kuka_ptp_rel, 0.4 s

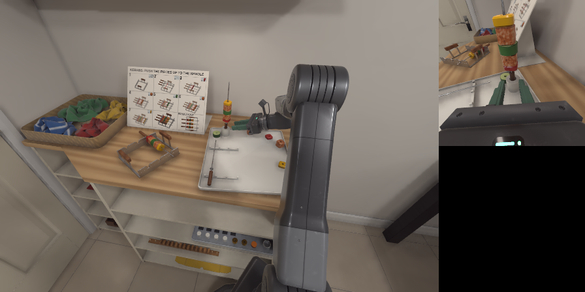R joints -29 51 62 75 73 71, 519 470 191, -30 89 -34, 95 32 0, 30. Torso joints 380. Base. Head 40 39. Camera -102 56 673, 60 49 -63, 64 -77 0

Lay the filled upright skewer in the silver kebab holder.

PTP_REL {A1 -2.35, A2 0.93, A3 -0.92, A4 0.71, A5 -2.10, A6 0.58}
